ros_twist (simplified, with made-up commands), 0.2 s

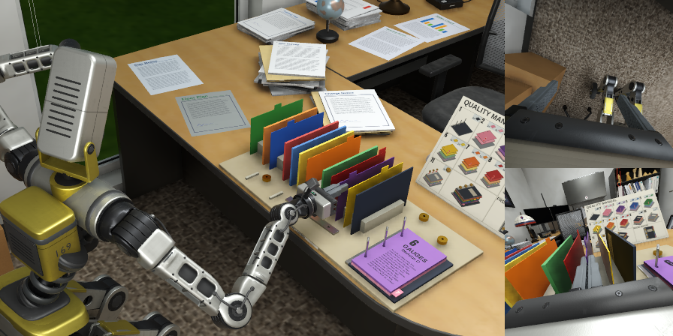R 603 -439 868, 97 -22 0, -22 -97 1, 1. L 309 331 919, 0 0 -100, 0 -100 0, 110. Base. Camera -665 -1153 1972, 62 51 -59, 65 -76 2

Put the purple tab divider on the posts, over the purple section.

right_twist: {linear: {x: 0.002, y: -0.004, z: 0.101}, angular: {x: 0.00, y: 0.00, z: 0.00}}
right_gripper: {position: 0.000}
left_twist: {linear: {x: 0.000, y: 0.000, z: 0.000}, angular: {x: 0.00, y: 0.00, z: 0.00}}
left_gripper: {position: 0.110}
cmd_vel: {linear: {x: 0.000, y: 0.000}, angular: {z: 0.00}}
